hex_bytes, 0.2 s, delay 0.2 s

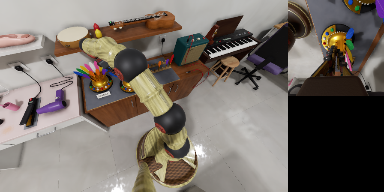R -223 585 574, 37 92 15, -38 0 92, 2. Base. Camera 808, 0 86 51, 100 0 0

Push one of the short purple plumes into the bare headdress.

7FE80883C800800800FFF800800800
